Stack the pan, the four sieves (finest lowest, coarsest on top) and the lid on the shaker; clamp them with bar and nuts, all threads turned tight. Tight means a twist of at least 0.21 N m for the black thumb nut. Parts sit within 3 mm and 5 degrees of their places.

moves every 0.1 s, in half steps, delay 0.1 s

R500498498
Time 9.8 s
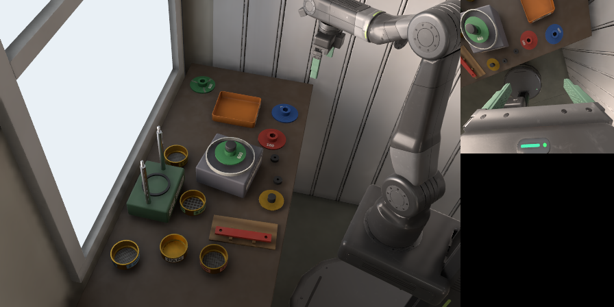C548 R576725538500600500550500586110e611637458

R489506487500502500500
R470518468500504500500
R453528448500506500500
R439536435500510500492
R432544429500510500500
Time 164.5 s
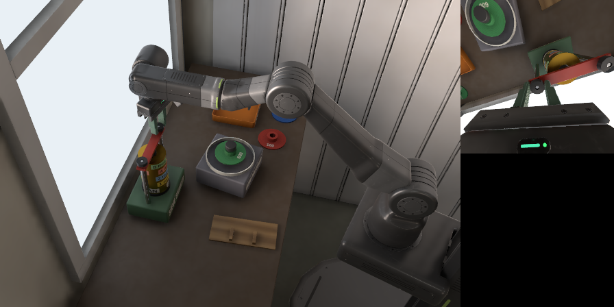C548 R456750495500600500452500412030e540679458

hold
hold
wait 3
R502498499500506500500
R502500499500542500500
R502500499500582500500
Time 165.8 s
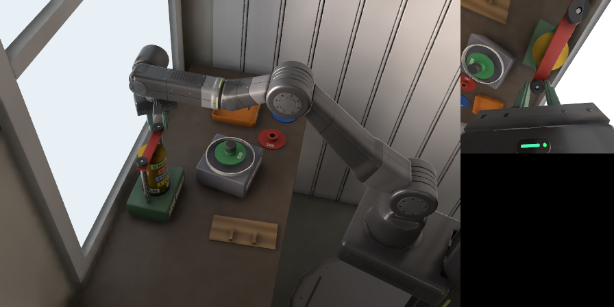C548 R456750495500600500400500490029e540679458

R502500499500606500500
R502500499500606500500
R502500499500606500500
R502500500500606500500
R502500500500606500500
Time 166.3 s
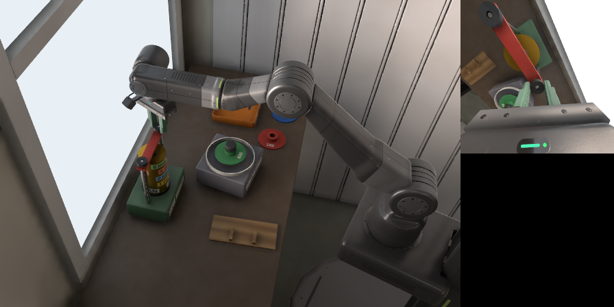C548 R456750495500600500428500570029e540679458

R502500500500604500500
R502500500500604500500
R502500500500606500500
R502500500500606500500
R502500500500606500500
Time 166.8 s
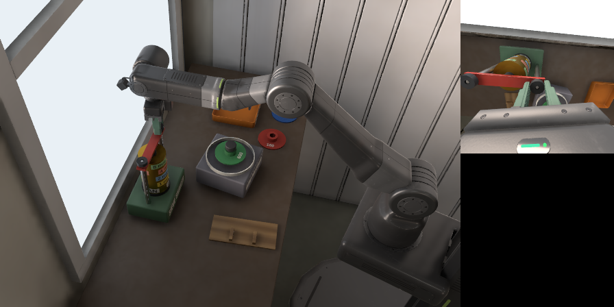C548 R456750494500600500516500599029e540679458

R502500500500606500500
R502500500500606500500
R502500500500606500500
R502500500500604500500
R502500500500604500500
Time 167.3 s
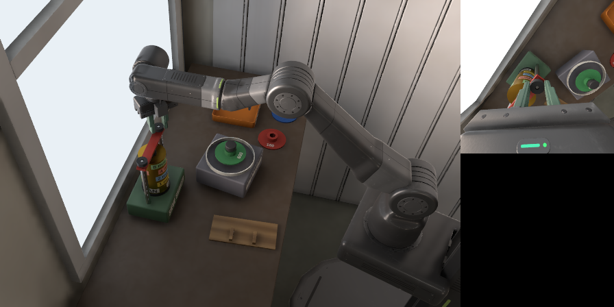C548 R456750494500600500594500534029e540679458

R502500500500606500500
R502500500500600500500
R502500500500562500500
R502500500500524500500
hold
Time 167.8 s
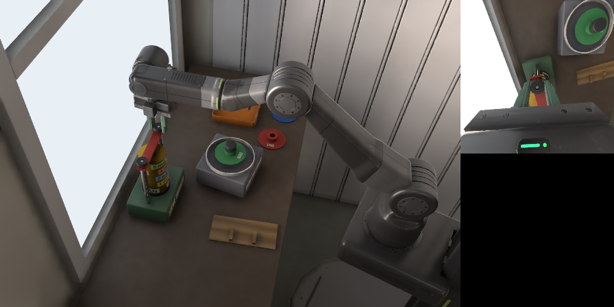C548 R456750494500600500592500460029e540679458

hold
R502500500500516500500
R502500500500532500500
R502500500500540500500
R502500500500542500500
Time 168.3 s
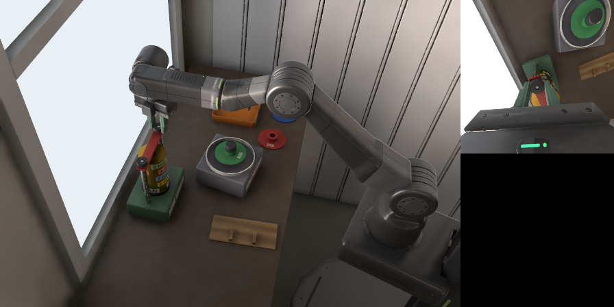C548 R456750494500600500586500449029e540679458

R502500500500542500500
R502500500500540500500
R502500500500526500500
hold
hold
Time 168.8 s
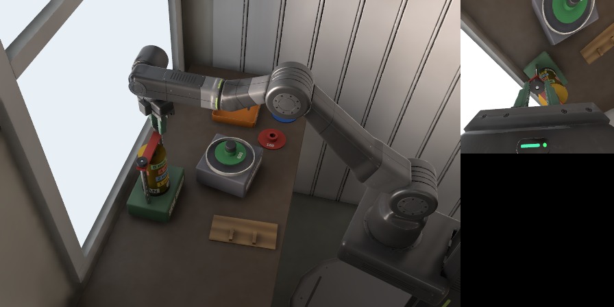C548 R456750494500600500565500424028e540679458

R502498500500512502492
R502498500500524502500
R502498500502528500500
R502498500502526500500
R502498500500516500500
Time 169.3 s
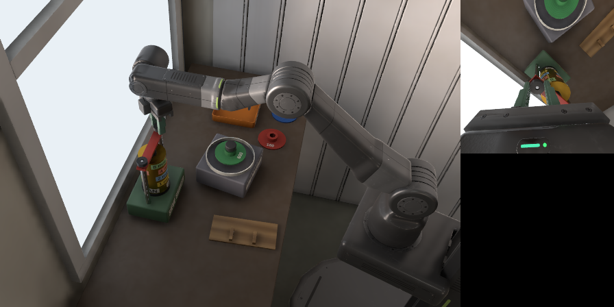C548 R456750494500600500552500415027e540679458

hold
R504498501500502500492
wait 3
R504498501500512500500
R504498501500522500500
R504498501500528500500
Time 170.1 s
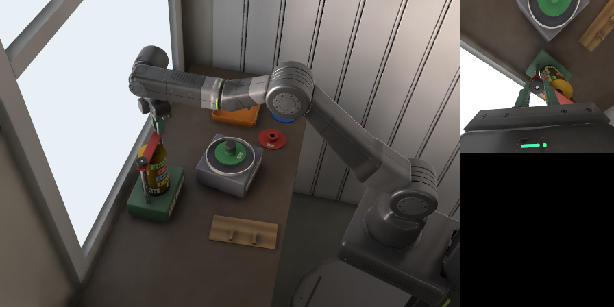C548 R456750494500600500544500410027e540679458

R504498501500528500500
R502498500500520500500
hold
hold
R502498500500504500525
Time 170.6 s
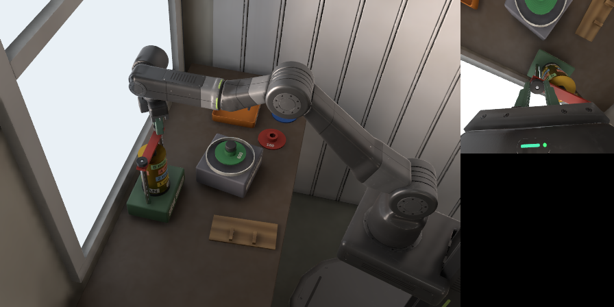C548 R456750494500600500531500405027e540679458

hold
hold
hold
hold
hold
hold
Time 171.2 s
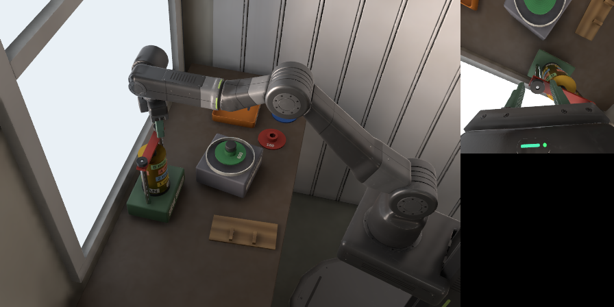C548 R456750495500600500530500405052e540679458

hold
R504474499
R509448498
R517424496
R527416492
R535420490
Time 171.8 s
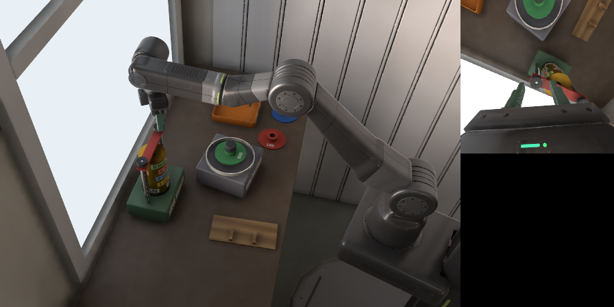C548 R458739494500600500530500405052e544674457

R538434488
R533452491
R524468493
R513486495
R507494497
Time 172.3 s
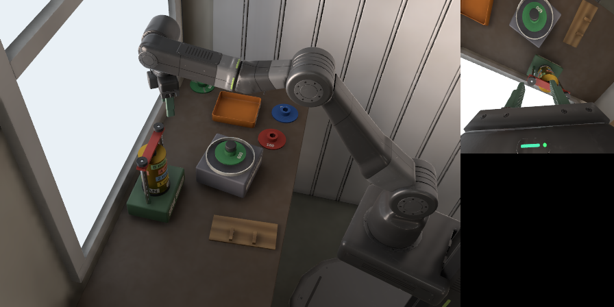C548 R465726492500600500530500405052e550667455

hold
hold
hold
hold
hold
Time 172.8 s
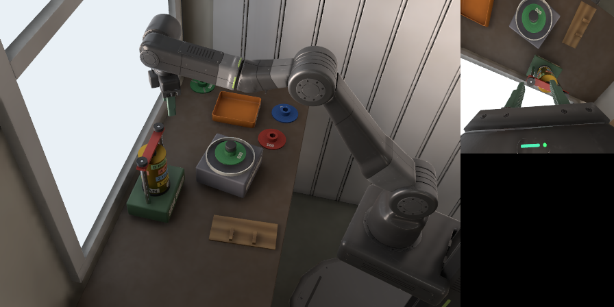C548 R465725491500600500530500405052e551666455

R502498500
hold
hold
hold
hold
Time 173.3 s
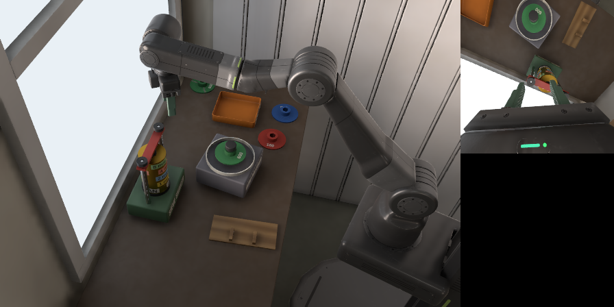C548 R465725491500600500530500405052e550666455

done
